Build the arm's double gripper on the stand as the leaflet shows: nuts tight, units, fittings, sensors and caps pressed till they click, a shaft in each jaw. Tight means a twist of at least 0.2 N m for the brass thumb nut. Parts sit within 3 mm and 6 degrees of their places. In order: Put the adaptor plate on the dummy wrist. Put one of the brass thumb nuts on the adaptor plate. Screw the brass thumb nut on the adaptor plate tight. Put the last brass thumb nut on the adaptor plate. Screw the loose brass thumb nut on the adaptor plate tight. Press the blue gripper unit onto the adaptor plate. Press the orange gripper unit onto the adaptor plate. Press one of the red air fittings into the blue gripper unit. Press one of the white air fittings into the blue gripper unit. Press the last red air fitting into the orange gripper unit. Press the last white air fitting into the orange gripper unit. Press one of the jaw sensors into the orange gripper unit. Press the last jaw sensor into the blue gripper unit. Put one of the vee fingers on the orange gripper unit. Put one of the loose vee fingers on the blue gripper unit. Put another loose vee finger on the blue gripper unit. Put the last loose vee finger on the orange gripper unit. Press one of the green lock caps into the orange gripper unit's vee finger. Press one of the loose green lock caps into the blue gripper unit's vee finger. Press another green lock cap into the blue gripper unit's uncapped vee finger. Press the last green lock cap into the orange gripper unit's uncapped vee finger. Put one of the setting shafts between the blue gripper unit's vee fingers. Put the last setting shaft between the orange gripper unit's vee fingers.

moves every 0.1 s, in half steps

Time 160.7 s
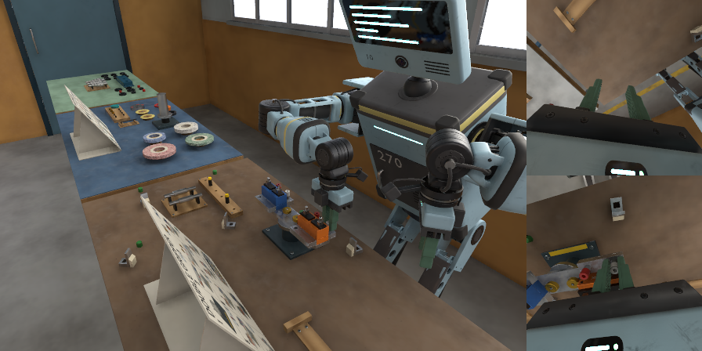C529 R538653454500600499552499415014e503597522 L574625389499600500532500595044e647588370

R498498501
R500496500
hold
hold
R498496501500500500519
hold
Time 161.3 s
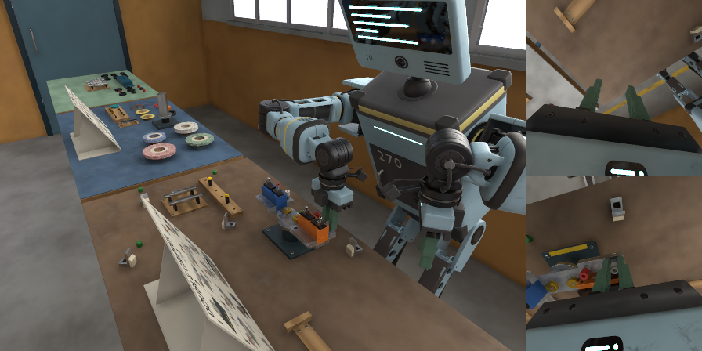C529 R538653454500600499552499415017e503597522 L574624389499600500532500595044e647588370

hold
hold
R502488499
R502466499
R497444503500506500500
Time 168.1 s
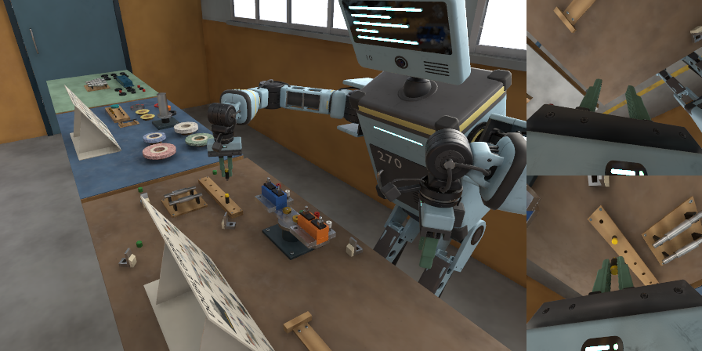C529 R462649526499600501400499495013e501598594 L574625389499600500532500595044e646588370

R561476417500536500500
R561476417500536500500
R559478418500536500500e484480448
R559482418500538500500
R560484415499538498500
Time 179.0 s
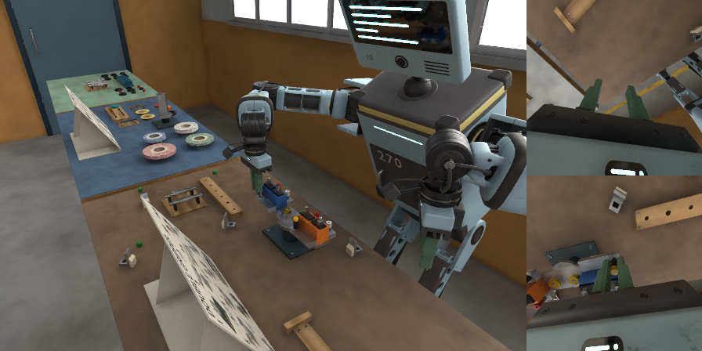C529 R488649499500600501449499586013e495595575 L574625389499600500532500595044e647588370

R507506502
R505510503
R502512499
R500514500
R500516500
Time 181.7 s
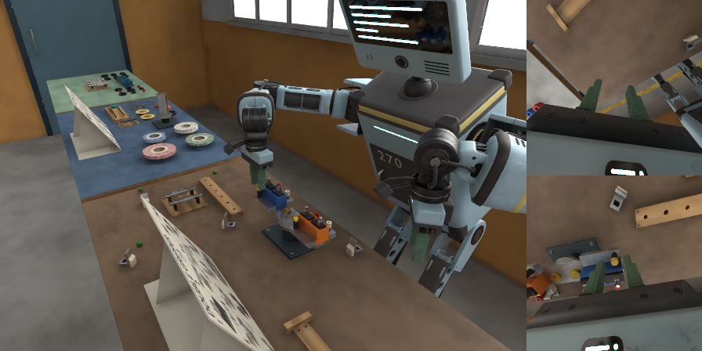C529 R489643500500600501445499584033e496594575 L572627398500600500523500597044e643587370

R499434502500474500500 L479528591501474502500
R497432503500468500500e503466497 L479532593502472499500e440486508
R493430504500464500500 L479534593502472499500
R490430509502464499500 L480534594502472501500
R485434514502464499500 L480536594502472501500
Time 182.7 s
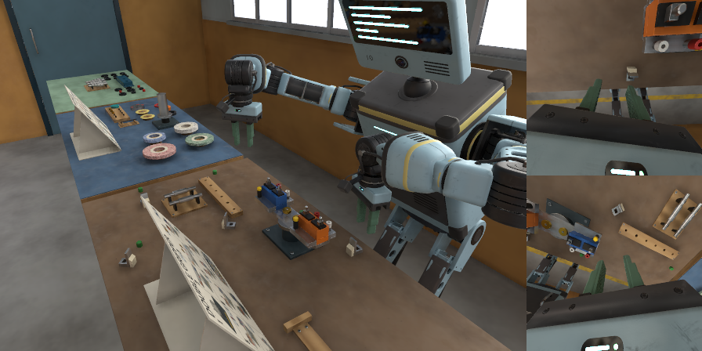C529 R477614510500600501405499532033e499581579 L560648447500600499471501596044e603586382

R452518544500464500500e503516526 L482558573502474501500
R454530544500464500500 L488562555502476501500
R459534540501466502500 L495554535502482499500
R465536532501470502500 L497540513500490500500
R473532524500474500500 L499524502
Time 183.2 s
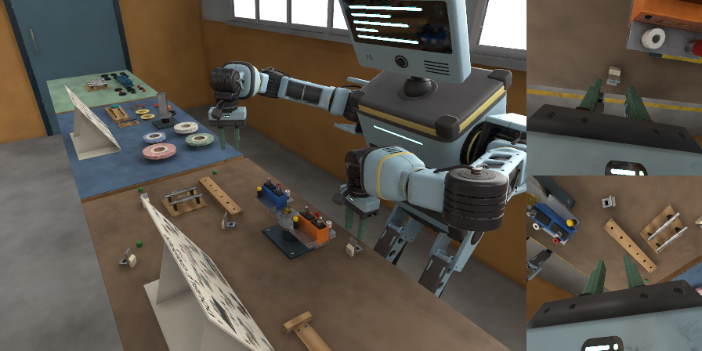C529 R466622521499600501400499501033e500586586 L558662458500600499455501589044e590592390

R482522517500482500500
R490512509500490500500 L500502500
hold
hold
hold
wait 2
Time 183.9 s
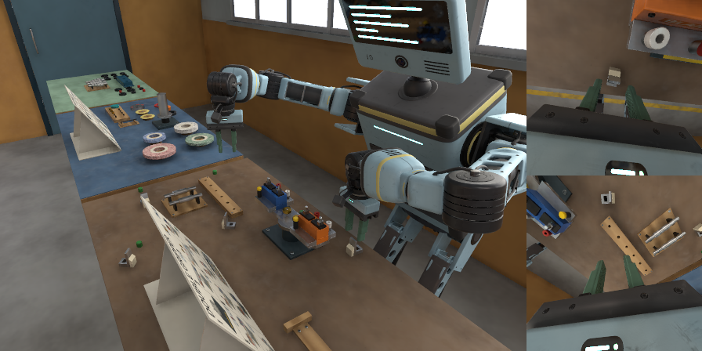C529 R464624522499600501400499494033e500588588 L558663458500600499455500589044e590593390

L501516498
L501536496500498500500
L501548498
L502552499
L500542500
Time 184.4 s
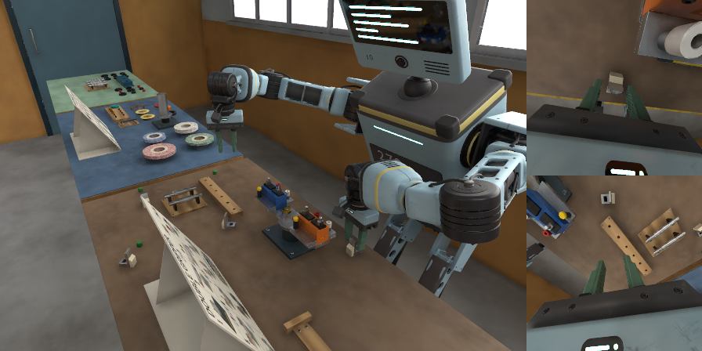C529 R464624522499600501400499494033e500588588 L558672457500600499454500589044e589599390

L500526500
L500512500
hold
hold
hold
hold
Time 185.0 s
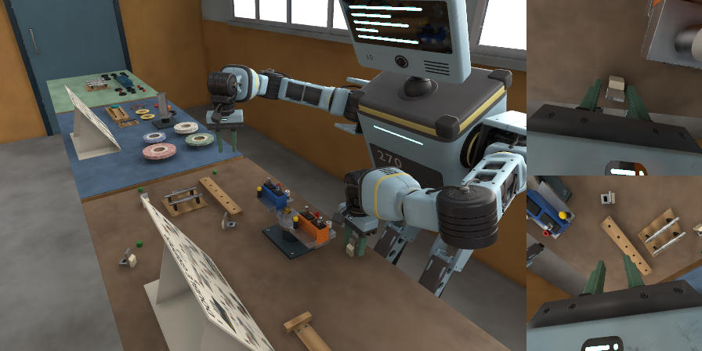C529 R464624522499600501400499494033e500588588 L558676457500600499454500589044e589602390

L500500500500500500460
L500500500500500500460
L500500500500500500466
hold
hold
hold
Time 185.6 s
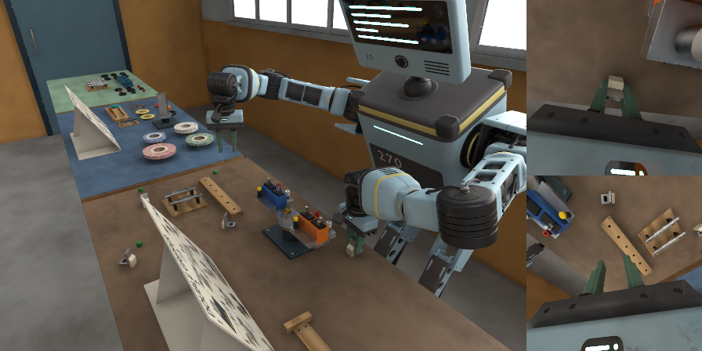C529 R464624522499600501400499494033e500588588 L558676457500600499454500589023e589602390

L500488500e500486500
L500466500e503472497
L500448500500506500500e505466497
L500442500500518500500e507464496
L498440501500528500500
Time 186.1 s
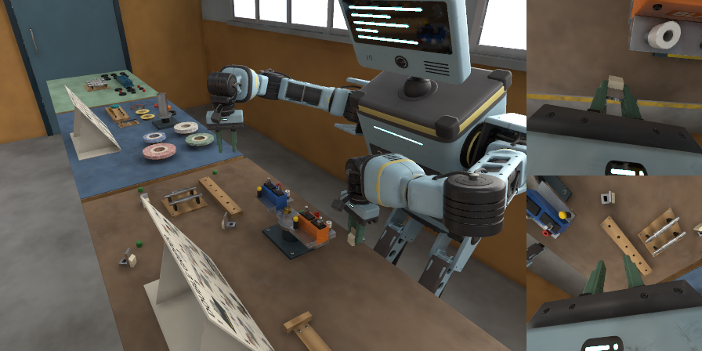C529 R464624522499600501400499494033e500588588 L558664457499600500463500593023e590595389

L496436499500534500500
L495436497500536500500
L493436498500536500500
L491436498498536499500
L489436497498536499500
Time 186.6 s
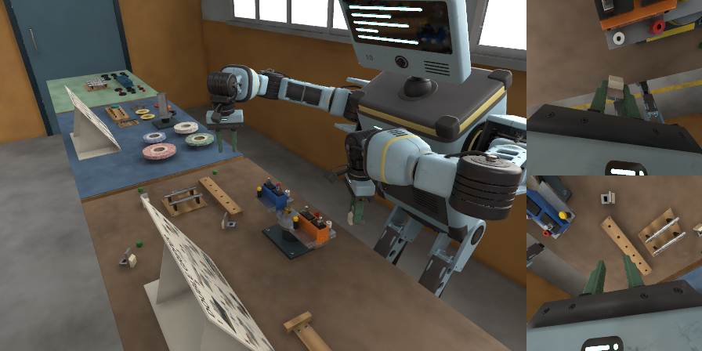C529 R464624522499600501400499494033e500588588 L556647457499600500496500600023e592586389

L487438497500536500500
L482438496500536500500
L480438495500538500500e502472506
Re498496501 L476440494500538500500e501472510
L471442493498536501500
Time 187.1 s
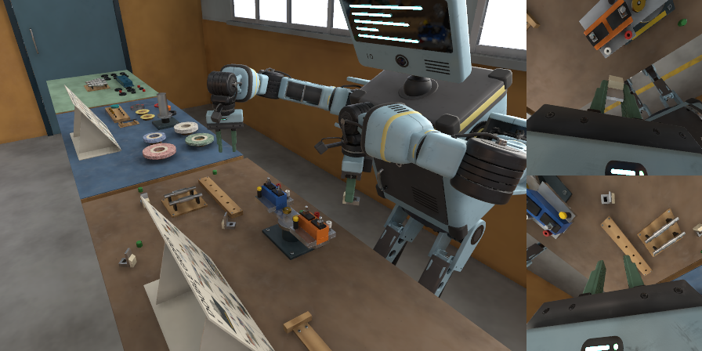C529 R464625522499600501400499494033e500587588 L551630455499600501531500595023e593578391

L469446492498536499500
L460450490500536500500
L453460488500536500500
L446476485498538501500
L443498486498538501500
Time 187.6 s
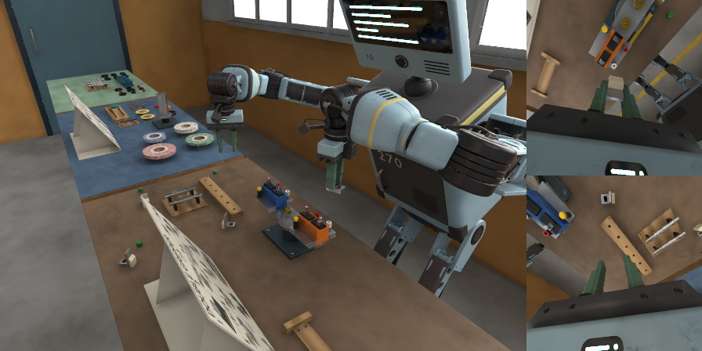C529 R464624522499600501400499494033e500587588 L538619452500600500563500578023e589577395

L449524489500536500500
L460544490501536502500
L475552492499536502500
L489552497498532501500
L496546501500522500500e497522497
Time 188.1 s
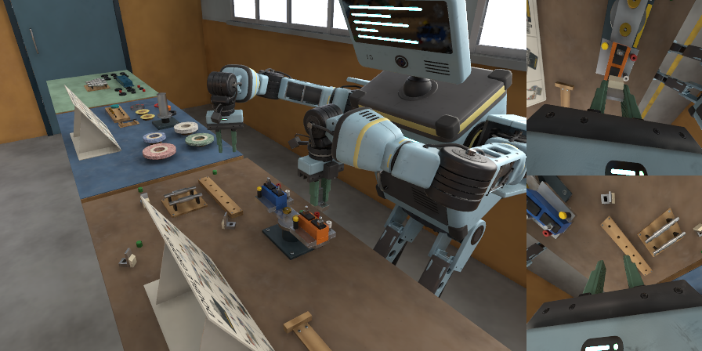C529 R464624522499600501400499494033e500588588 L531631450500600500584500554023e585585396

L498538501500512500500e501512496
L500524500e499510498
L500510500
hold
hold
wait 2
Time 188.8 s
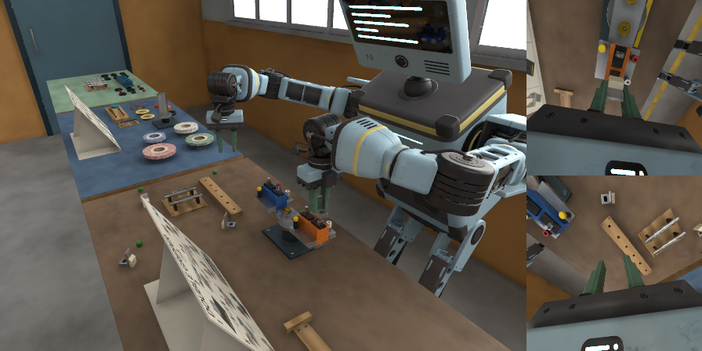C529 R464624522499600501400499494033e500587588 L530636450500600500586500552023e585587396

L498504501
L498508501500498500500
L499510502
L501512502
L500520500
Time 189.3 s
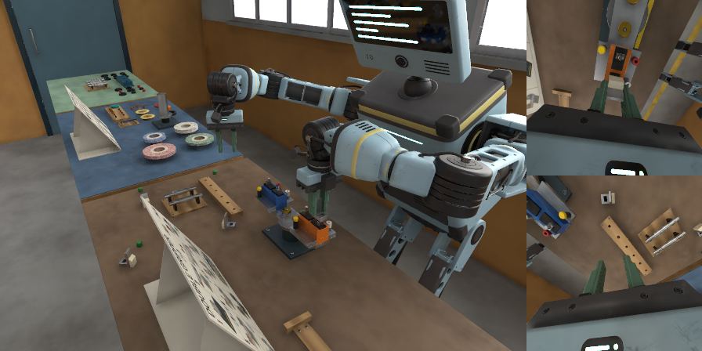C529 R464624522499600501400499494033e500587588 L530638451500600500585500553023e584589396

L499526498
L500524500
L500516500
L500508500
hold
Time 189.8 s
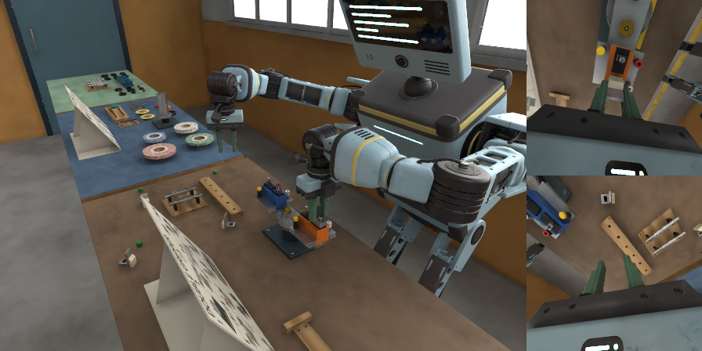C529 R464624522499600501400499494033e500587588 L530643450500600500585500553023e584591396

hold
L500504500500500500519
hold
hold
hold
L502494499
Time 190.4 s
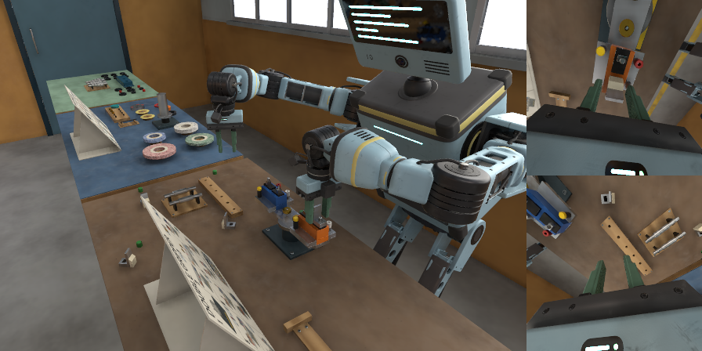C529 R464624522499600501400499494033e500587588 L530643450500600500585500553042e584592396

L500474500
L500450500500498500500
L501424498500492500500e505456505
L506406492500484500500e511446503
L516404475500474500500e523448492
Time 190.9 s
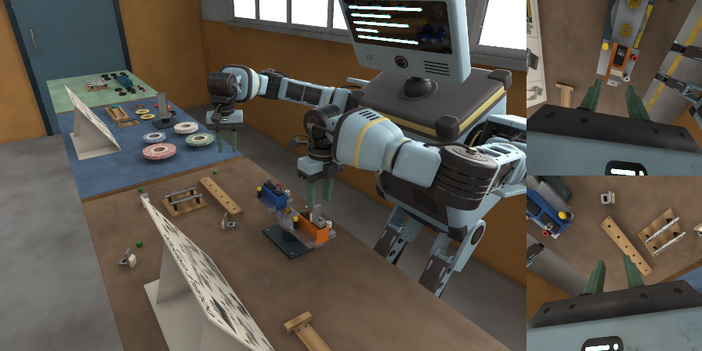C529 R464625522499600501400499494033e500588588 L531627450499600500582500558042e586583396

L530418457500466500500e541456476
L543442437500462500500e556472460
L554462423500462500500e566486451
R500498500 L558480416500464500500e577494446
L560494414502464499500e583502447
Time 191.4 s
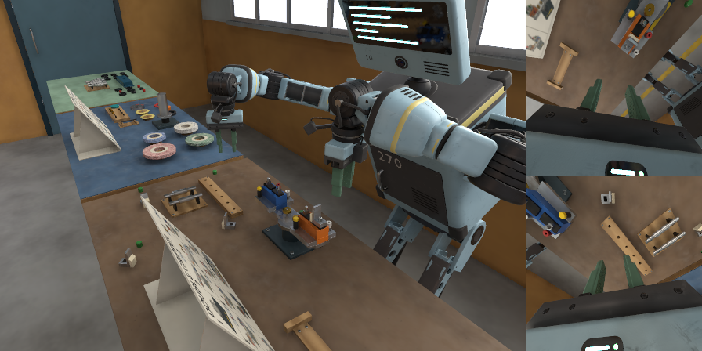C529 R464624522499600500400499494033e500588588 L543613432499600500558501582042e602576386

L560506414501462498500
L560512414499462498500
L558518416499464498500
L558522416500464500500
L558526416500464500500e590524472
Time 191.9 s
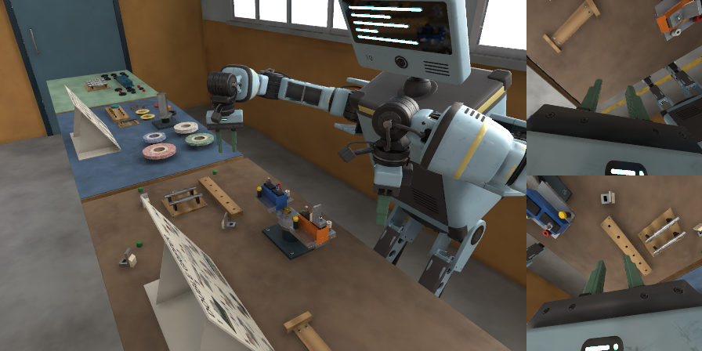C529 R464624522499600501400499494033e500588588 L560616409499600501526500597042e625582374

L557528418499464498500e585522479
L552528426498466499500e577522485
L546528434498470501500e570526490
L535520451500478500500e550518495
L521514470500486500500
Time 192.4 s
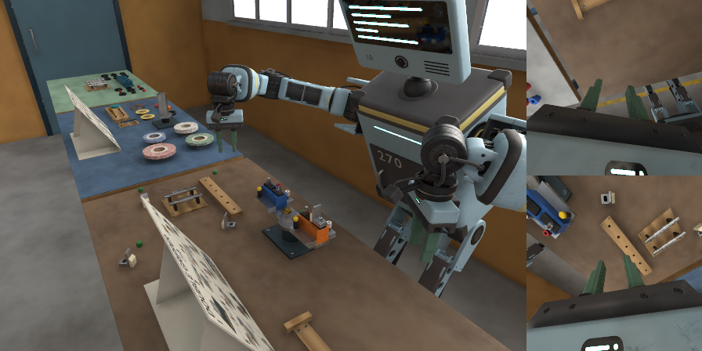C529 R464624522499600500400499494033e500588588 L573624391499600500497500600042e645588370

L508506485
L503502497499498498500
L500500500
hold
hold
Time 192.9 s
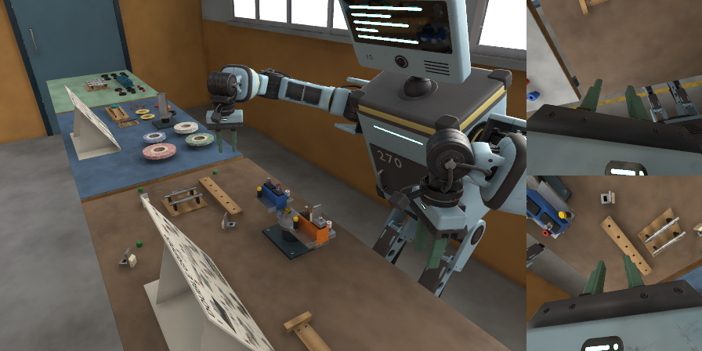C529 R464624522499600501400499495033e500588588 L574624389500600500493500600042e647589370

B502497500
B506492500
B511487499
B515481499
B519476499
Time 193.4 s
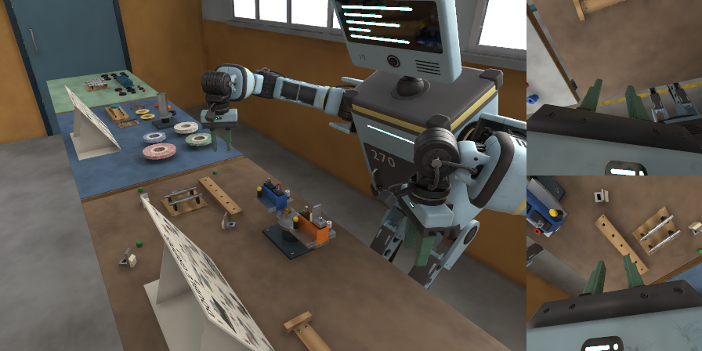C529 R458624525499600501400499495033e494588590 L568624391499600500494500600042e640589373

B522472499
B524469499
B526467499
B527465499
B527465499
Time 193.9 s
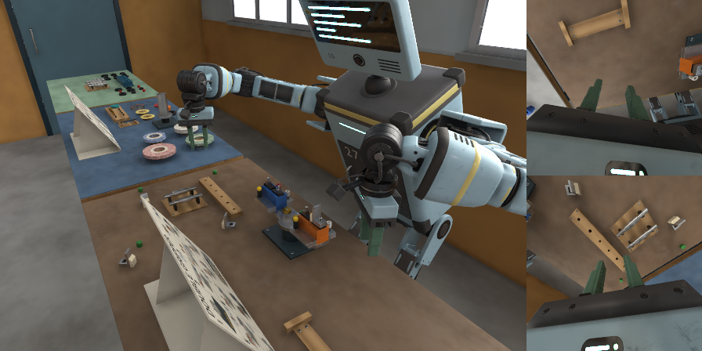C529 R437624533499600501400499495033e473588598 L547624399500600500494500600042e619589380

B527465499
B526466499
B525468499
B523471499
B519475499
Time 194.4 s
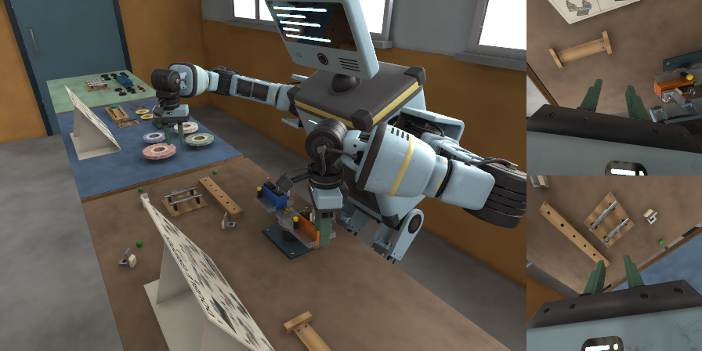C529 R415625542499600501400499495033e452588607 L525624407500600500494500600042e597589388

B516480499
B512485499
B508490500
hold
hold
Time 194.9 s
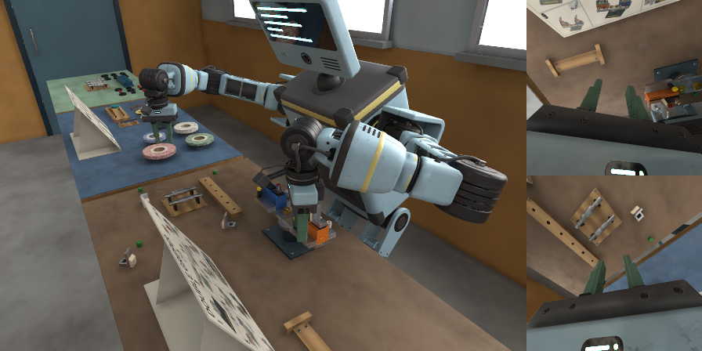C529 R406625545499600500400499496033e443588610 L515624411500600500495500600042e588589391

hold
hold
hold
R486516493500492500510
R473532483500484500500
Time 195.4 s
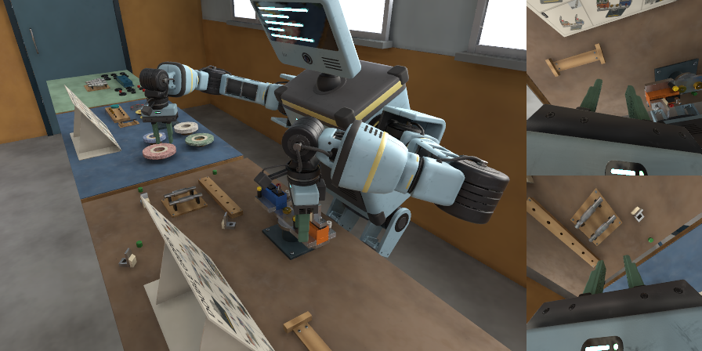C529 R406626545499600500400499493038e443588609 L516624411500600500495500600042e588589391

R459550472500476500500
R449562466500468500500
R445570465500464500500
R446572467500464500500
R448574468498466501500
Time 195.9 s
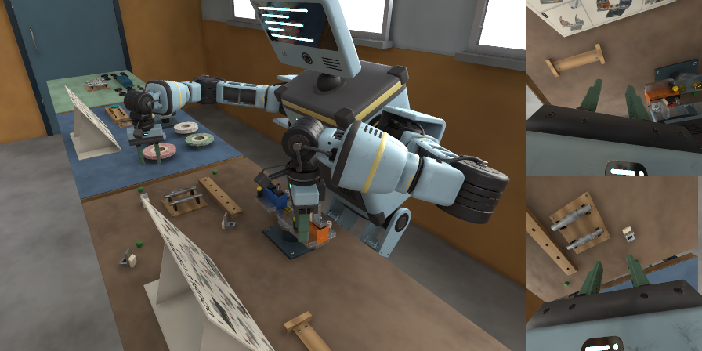C529 R393642536500600501406500465043e439594597 L516624411500600500495500600042e588589391

R452576469498466501500
R462574475501468502500
R472568481501472502500
R485552490499482502500
R495536497
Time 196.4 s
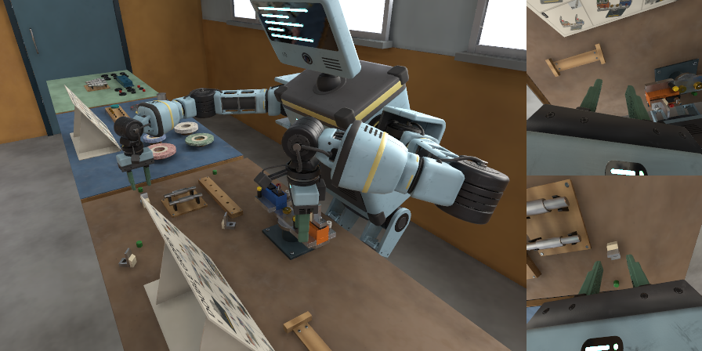C529 R384661530499600500419500442043e437603585 L516624410500600500495500600042e588589391

R498516501
R500506500500500500500
hold
hold
hold
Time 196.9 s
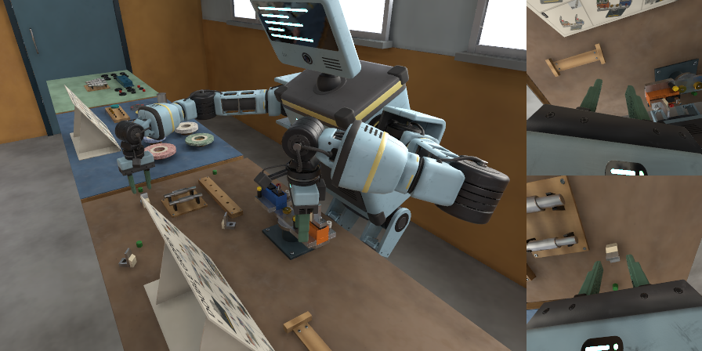C529 R384663530499600500419499441043e437604585 L516624411500600500495500600042e588589391

R501518502500502500500
R503536503
R503550503500502500500
R500552500
R500544500
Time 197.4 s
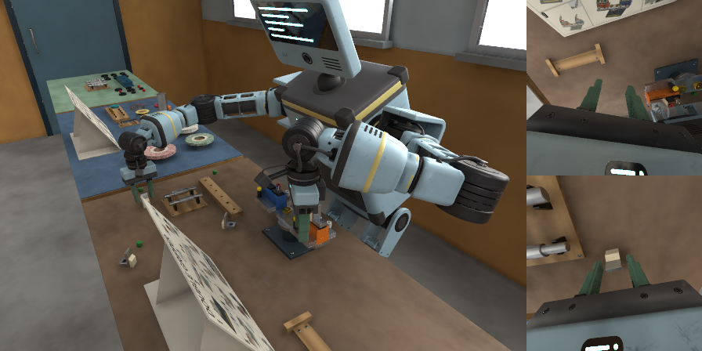C529 R384674530499600500418499442043e438608585 L516624411500600500495500600042e588589391

R500528500
R500512500
hold
hold
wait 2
R500500500500500500460
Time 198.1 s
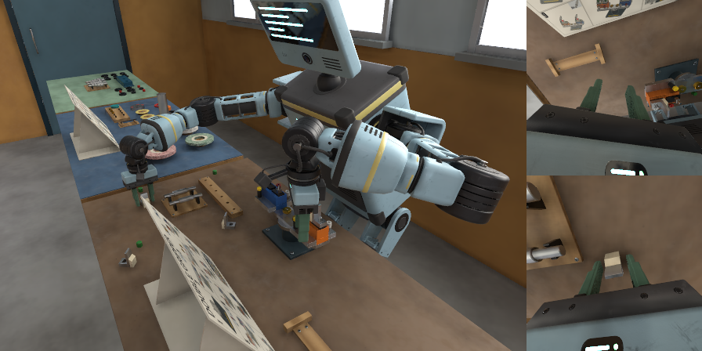C529 R384677531499600500418499442042e438610585 L516624411500600500495500600042e588589391

R500500500500500500460
R500500500500500500464
hold
hold
hold
R502488499
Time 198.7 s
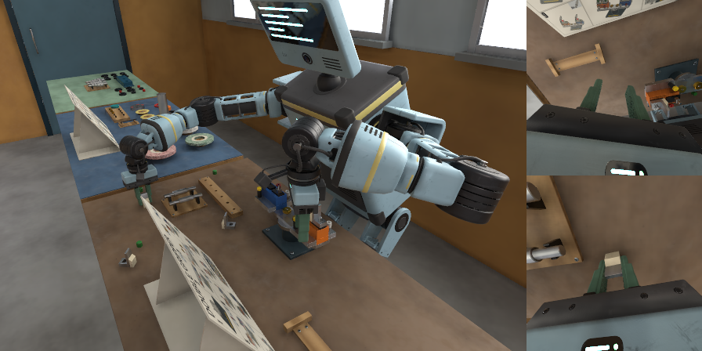C529 R384676531499600500418499442024e438610585 L516624411500600500495500600042e588589391

R504466499e497476503
R517444495
R542430489500502500500
R568430484
R584438480
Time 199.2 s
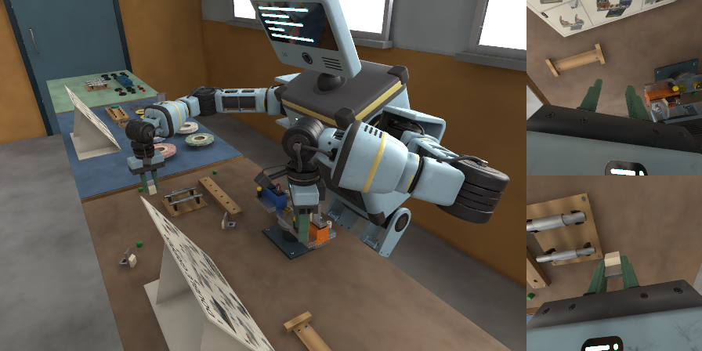C529 R395660528498600500418498443024e438602591 L516624411500600500495500600042e588588391

R591450477499502498500
R595456476
R598460473501502498500
R600464473
R602468472500502500500
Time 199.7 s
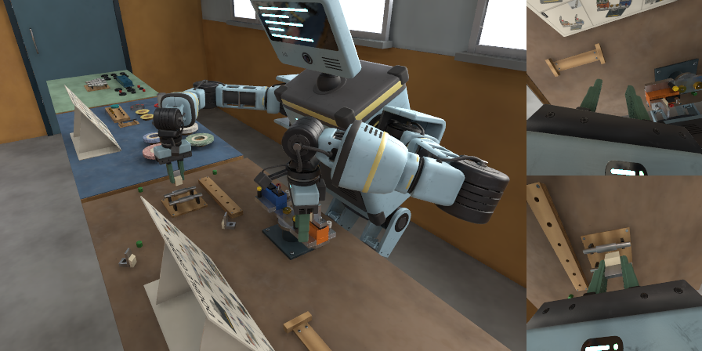C529 R422649521499600500417499444024e439597596 L516624411500600500495500600042e588589391

R603470474500502500500e500480492
R603472474e499476480
R602472472499502498500
R602474472
R602476472499502498500
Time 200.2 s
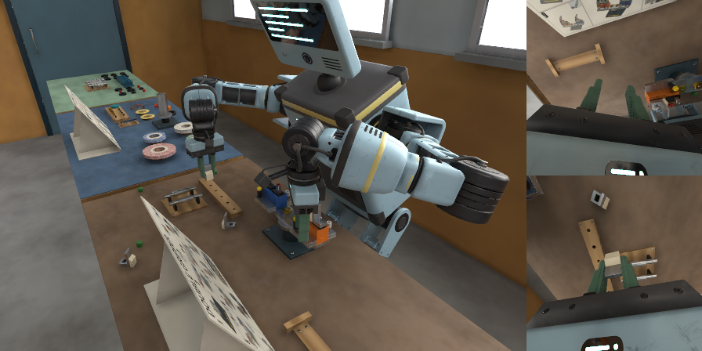C529 R450642514498600500416499446024e438592591 L516624411500600500495500600042e588589391

R604478472
R602478472502502499500
R603480474
R603482474499502498500e507470434
R602482472
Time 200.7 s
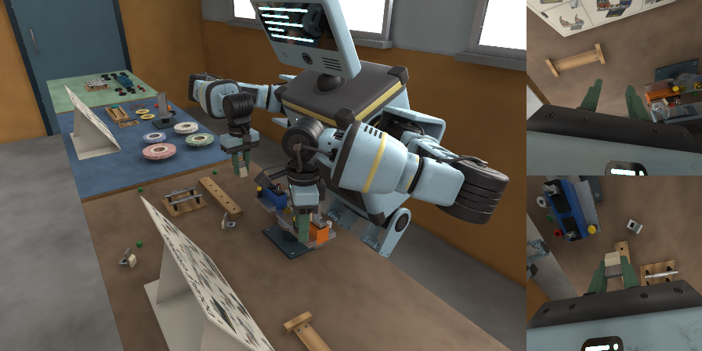C529 R478636507499600500415499447024e439586575 L516625411500600500495500600042e588589391

R600482473
R589484476500502500500
R570490481
R547500489
R520514497
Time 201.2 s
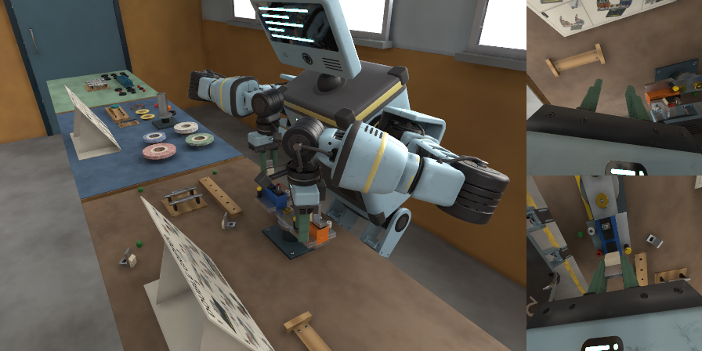C529 R497634502499600500415499448024e444580557 L516624411500600500495500600042e588589391

R504518499
hold
R500502500
hold
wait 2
R503502495
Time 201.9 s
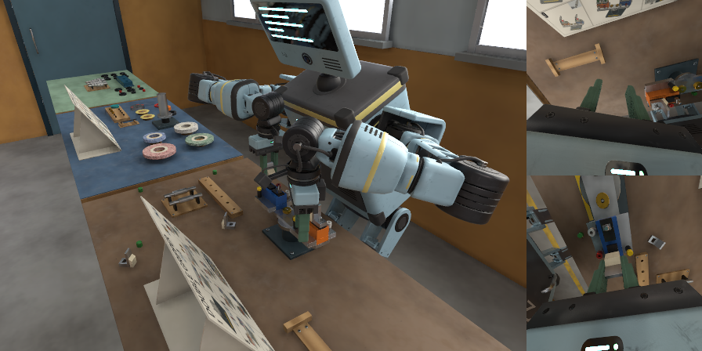C529 R497636502499600500415499448024e444581556 L516624411500600500495500600042e588589391

R506506490500502500500
R506510492
R503512497
R500520500
R498526501
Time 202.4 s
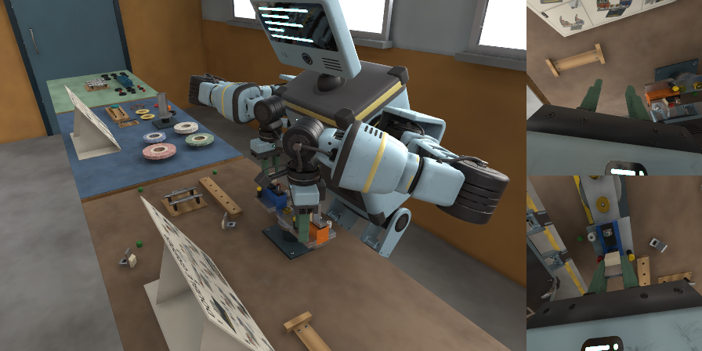C529 R498639501499600500414499449024e444583554 L516624411500600500495500600042e588589391

R500526500
R500520500
hold
hold
hold
R500502500500500500519
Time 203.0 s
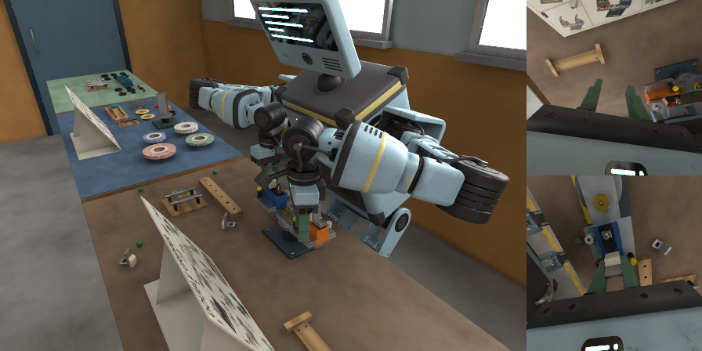C529 R498644501499600500414499449024e444585554 L516624411500600500495500600042e588589391

hold
hold
hold
hold
hold
R500488500
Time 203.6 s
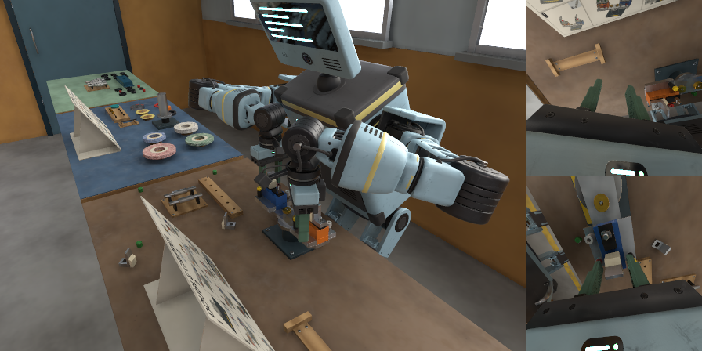C529 R498644501499600500414499449043e443586554 L516624411500600500495500600042e588589391

R500468500
R499444498500498500500e506464507
R498424499500496500500e509454510 Le500502500
R487418497500488500500e508460514
R467424494500478500500e502474522
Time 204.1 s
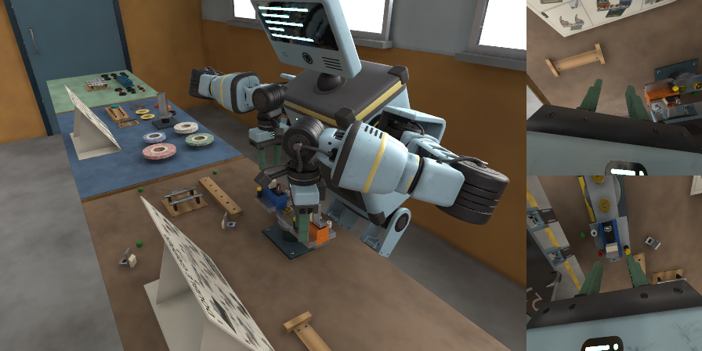C529 R497628500499600500416499445043e445577556 L516624411500600500495500600042e588589391

R444442490502470499500e496492524
R424462485502466499500e490508525
R414490482500466500500e486520526
R412518482500466500500e483534523
R421544484500466500500
